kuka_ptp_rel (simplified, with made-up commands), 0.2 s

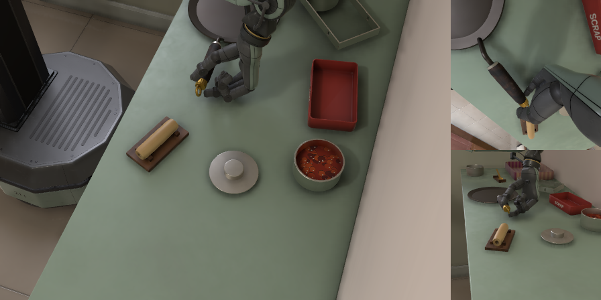R joints 7 59 30 -24 -103 -35, 666 -181 47, -74 -50 -45, 50 5 -86, 20, tips 20 29 148, 20 83 150, 8 52 90, -13 48 80. Torso joints 625. Camera 1010 -949 1122, -19 49 -85, 93 36 0

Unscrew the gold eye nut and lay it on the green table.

PTP_REL {A1 0.05, A2 -0.34, A3 0.66, A4 -0.05, A5 -0.29, A6 -0.19}
GRIP(17.7)
SET_thumb({thumb_x 0.0, thumb_y 2.0, thumb_z 0.0})
SET_index({index_x 0.1, index_y -2.8, index_z 0.4})
